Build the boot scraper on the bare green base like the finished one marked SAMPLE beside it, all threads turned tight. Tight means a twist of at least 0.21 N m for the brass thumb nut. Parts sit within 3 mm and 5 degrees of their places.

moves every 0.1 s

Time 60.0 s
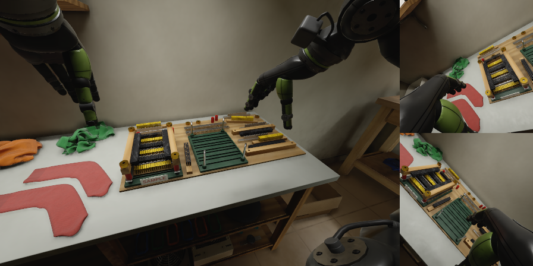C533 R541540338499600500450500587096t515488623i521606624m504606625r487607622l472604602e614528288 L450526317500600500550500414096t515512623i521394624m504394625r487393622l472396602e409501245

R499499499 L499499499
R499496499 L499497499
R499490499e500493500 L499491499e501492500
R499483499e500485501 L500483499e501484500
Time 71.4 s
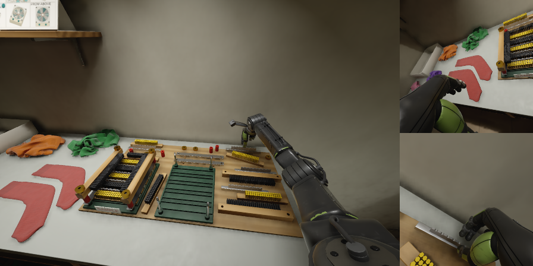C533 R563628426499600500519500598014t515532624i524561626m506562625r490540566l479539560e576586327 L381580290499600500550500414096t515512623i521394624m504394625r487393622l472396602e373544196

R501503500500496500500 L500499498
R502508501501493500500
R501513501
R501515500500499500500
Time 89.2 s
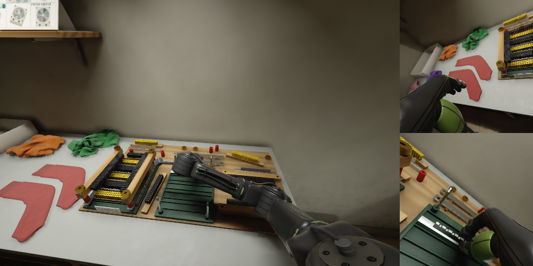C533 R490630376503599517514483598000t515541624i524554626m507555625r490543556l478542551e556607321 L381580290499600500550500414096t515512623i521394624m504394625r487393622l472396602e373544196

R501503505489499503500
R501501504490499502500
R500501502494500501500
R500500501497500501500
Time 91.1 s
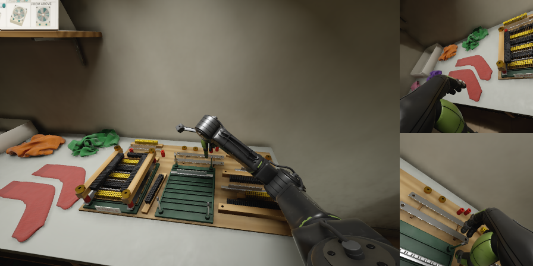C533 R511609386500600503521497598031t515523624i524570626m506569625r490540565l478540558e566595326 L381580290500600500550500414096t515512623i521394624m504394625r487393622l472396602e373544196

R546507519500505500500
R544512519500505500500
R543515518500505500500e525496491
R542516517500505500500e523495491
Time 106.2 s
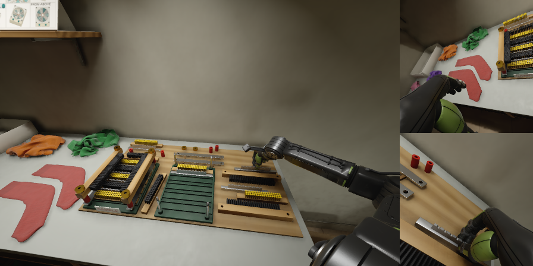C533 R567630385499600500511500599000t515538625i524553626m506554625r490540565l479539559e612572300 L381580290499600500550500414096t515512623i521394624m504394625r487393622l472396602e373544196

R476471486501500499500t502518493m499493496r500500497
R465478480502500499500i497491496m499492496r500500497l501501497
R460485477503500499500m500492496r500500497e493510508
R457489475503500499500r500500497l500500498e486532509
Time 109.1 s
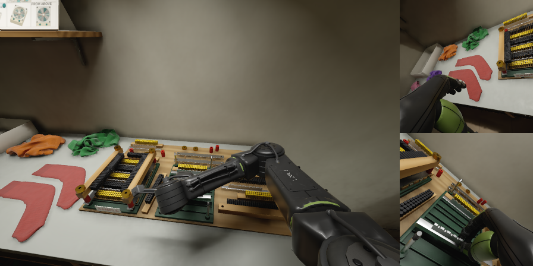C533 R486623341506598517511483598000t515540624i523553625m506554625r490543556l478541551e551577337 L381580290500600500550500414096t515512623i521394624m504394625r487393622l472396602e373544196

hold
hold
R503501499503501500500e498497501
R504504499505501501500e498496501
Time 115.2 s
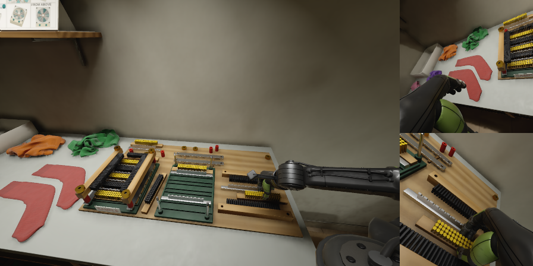C533 R563633348498600492511508599019t515529625i524563626m506563626r490540566l478539559e620551288 L381580290499600500550500414096t515512623i521394624m504394625r487393622l472396602e373544196

Rt500504499i500497499m500498499
Rt501510497i499495498m500497498r500500498l501500499
Rt501517496i499493498m500496497r500500497l501500497
Rt501516495m500494497
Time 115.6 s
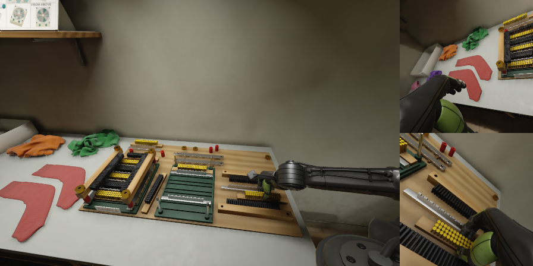C533 R563633348498600492511508599017t515531624i524562626m506563625r490540564l479539557e620551288 L381580290499600500550500414096t515512623i521394624m504394625r487393622l472396602e373544196

R499496499i499492498r500500497l501500497
R494484500t502514496r500500497
R486472501m499493497l500500498
R470473502501500499500r500500497l500500498
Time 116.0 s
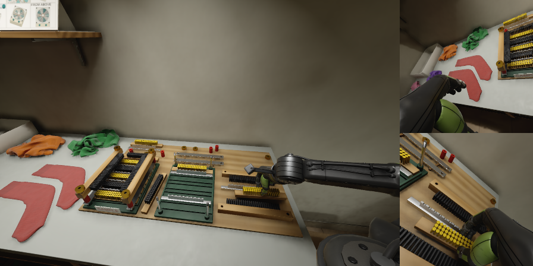C533 R559626349499600493511507599016t515531624i524562626m506563625r490540561l479540555e620551288 L381580290499600500550500414096t515512623i521394624m504394625r487393622l472396602e372544196

R454480504502500499500
R446485504502500499500i498492497r500501497l500501498
R445486502502500499500
R446488499
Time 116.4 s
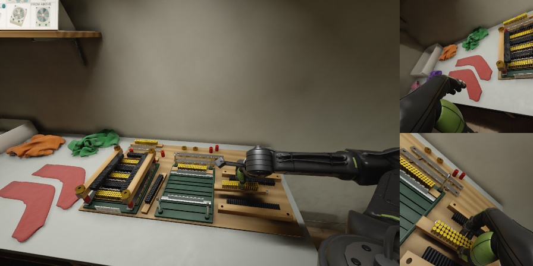C533 R536619350500600495511504599016t515531624i524562626m506563625r490541558l479540552e610559307 L381580290499600500550500414096t515512623i521394624m504394625r487393622l472396602e373544196

R446488496502500499500r499501498l500501499e457512548
R447487492e452510544
R447487489502500499500e448510540
R448490487502500499500r500502499l500501499e443509535
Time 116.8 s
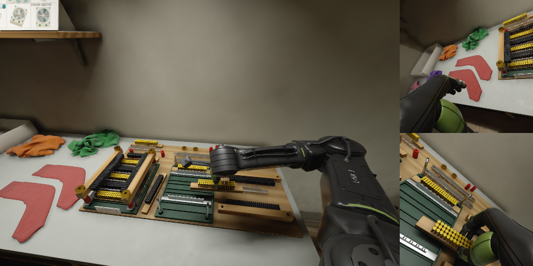C533 R513615347502600498511502599016t515531624i523562625m506563625r490542556l478541552e589564326 L381580290499600500550500414096t515512623i521394624m504394625r487393622l472396602e373544196

R448491485502500499500e438507530
R449497482502500499500e436503524
R452505479502500499500e439494519
R460509480e446487512
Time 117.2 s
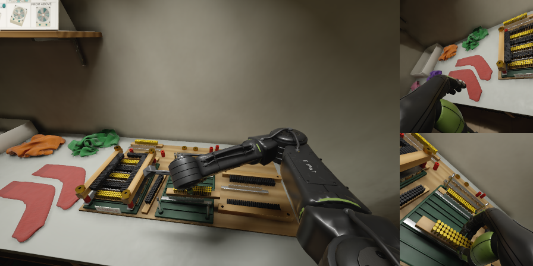C533 R491615339504600501512498599016t515531624i523562625m506563625r490543556l478542551e562565337 L381580290499600500550500414096t515512623i521394624m504394625r487393622l472396602e373544196

R469509484501499500500e456487506
R484505491501499500500e477491503
hold
hold
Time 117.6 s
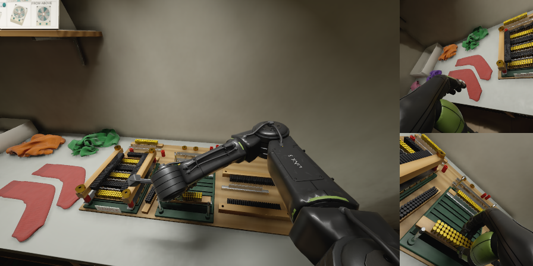C533 R485617336505600502511497599016t515531624i523562625m506563625r490543556l478542551e550560339 L381580290500600500550500414096t515512623i521394624m504394625r487393622l472396602e373544196

hold
hold
hold
R503507500500501501500e502499500
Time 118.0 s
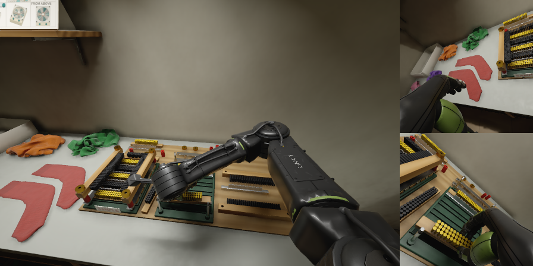C533 R485617336504600502511498599016t515531624i523562625m506563625r490543556l478542551e550560339 L381580290500600500550500414096t515512623i521394624m504394625r487393622l472396602e373544196

R506515502e504497500
R506518502e503501500
R503517501e501507500
R501513499e499507500
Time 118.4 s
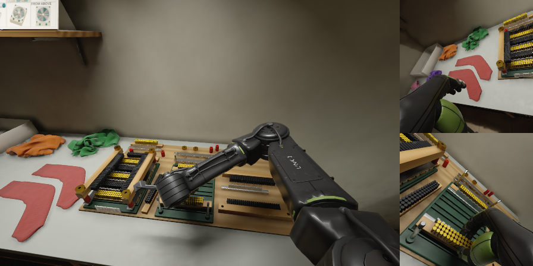C533 R486626337503600502512498599016t515531624i523562625m506563625r490543556l478542551e551561339 L381580290500600500550500414096t515512623i521394624m504394625r487393622l472396602e373544196

R500507499
R498503498
R497501497500500501500
R499501498500500504500
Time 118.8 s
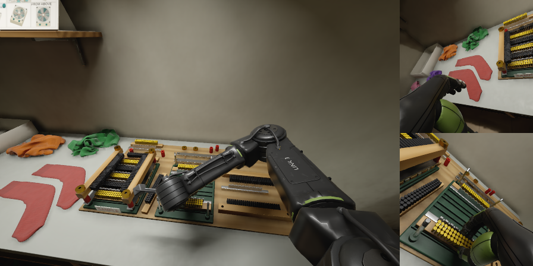C533 R486627336503600502512498599016t514531624i523562625m506563625r490543556l478542551e550563339 L381580290499600500550500414096t515512623i521394624m504394625r487393622l472396602e373544196

R501502500498500506500
R502501502495500504500
R501499504493500502500
R501499503494500501500
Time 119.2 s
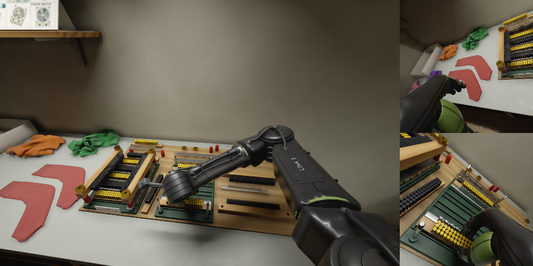C533 R486628337498600494513506599016t514531624i523562625m506562625r490543556l478542551e554563339 L381580290499600500550500414096t515512623i521394624m504394625r487393622l472396602e373544196

R501500502496500501500
hold
hold
hold
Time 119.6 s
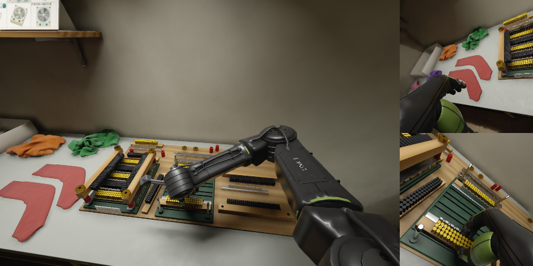C533 R486628337497600492512508599016t515531624i523562625m506562625r490543556l478542551e556563339 L381580290500600500550500414096t515512623i521394624m504394625r487393622l472396602e373544196

R501495499
R502490499
R502487499
R501488499
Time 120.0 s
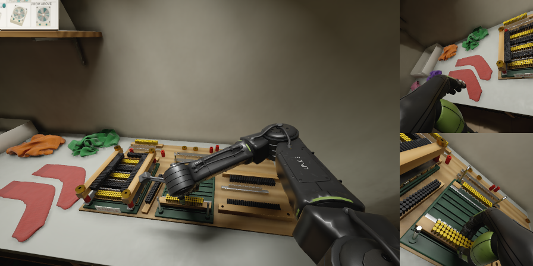C533 R486624337497600492512508599016t515531624i523562625m506562625r490543556l478542551e557562339 L381580290500600500550500414096t515512623i521394624m504394625r487393622l472396602e373544196

hold
R501497500
hold
Rm500495499
hold
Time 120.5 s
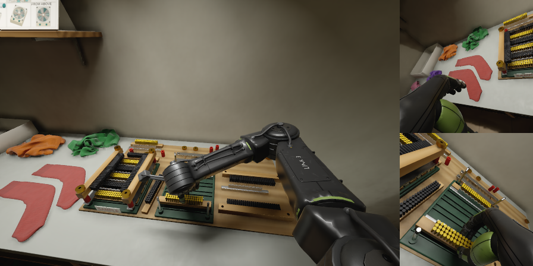C533 R486623337497600492512508599016t515531624i523562625m506562625r490543556l478542551e557561339 L381580290500600500550500414096t515512623i521394624m504394625r487393622l472396602e373544196

hold
hold
R502499500
hold
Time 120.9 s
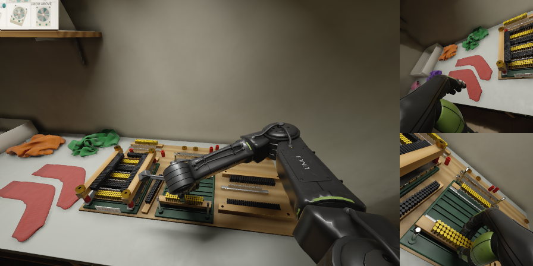C533 R486623337497600492513508599016t515531624i523562625m506563626r490543556l478542551e557561339 L381580290500600500550500414096t515512623i521394624m504394625r487393622l472396602e373544196

hold
hold
R501500497504500497500
R500501496507500494500m500494498
R499504495507500494500e480500502
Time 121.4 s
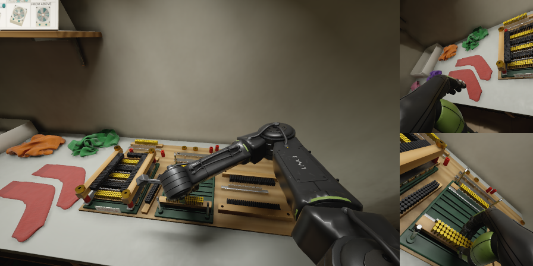C533 R486624337502600497513502599016t515531624i523562625m506563626r490543556l478542551e553561339 L381580290499600500550500414096t515512623i521394624m504394625r487393622l472396602e373544196

R500506496506500495500e483501501
R501506498504500497500e489503500
R500505499e495503500
R499503498
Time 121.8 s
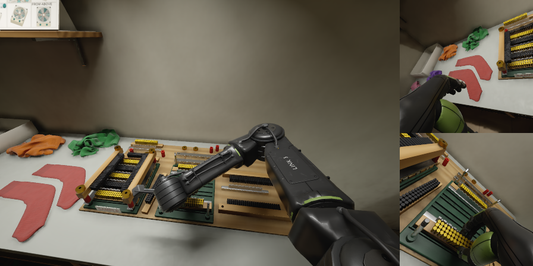C533 R486627336507600503513496599016t515531624i523562625m506562626r490543556l478542551e548562339 L381580290500600500550500414096t515512623i521394624m504394625r487393622l472396602e373544196

R497501497
R499501498499500503500
R501502500498500506500
R502501502495499505500
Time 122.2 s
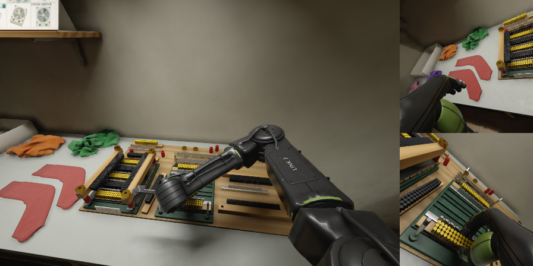C533 R486628336503600502513498599016t514531624i523562625m506563626r490543556l478542551e549564339 L381580290499600500550500414096t515512623i521394624m504394625r487393622l472396602e373544196

R502500503493499502500
R502500503494500501500
R501500502496500501500
hold
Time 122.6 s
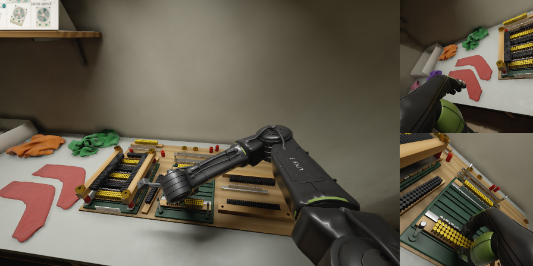C533 R486629337501600494512506599016t515531624i523562625m506562626r490543556l478542551e554563339 L381580290500600500550500414096t515512623i521394624m504394625r487393622l472396602e373544196

hold
hold
hold
Rt501507498i500496499m500497498
Rt501500500i500500501m500499500
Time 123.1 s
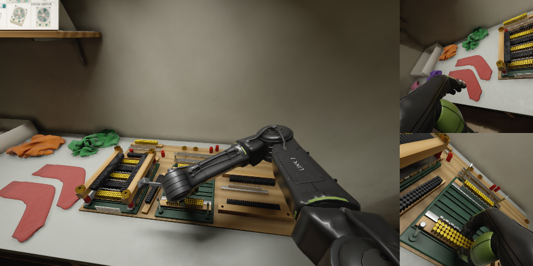C533 R486629337501600493512507599017t514530624i524562625m506563625r490543556l478542551e554563339 L381580290500600500550500414096t515512623i521394624m504394625r487393622l472396602e373544196

R501499499t500498500i500502500m500502500
R502498500t500496500i500504500m500504500
R509488502t500494500i500507499m500507500r500499502l500499501
R519479505t500495500r500497503l501498505
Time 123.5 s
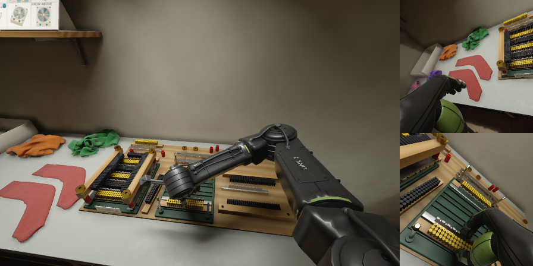C533 R489625338501600493512506599028t514525624i524568625m506568626r490542557l478542551e556562339 L381581290500600500550500414096t515512623i521394624m504394625r487393622l472396602e373544196

R533484509501500500500t500498500i500503500m500503500r500499505l500498503
R545495513r500499503l501498506e547493488
R550501516501500500500r500501505e553495483
R550503517502500500500r500499505l501499504e555498478
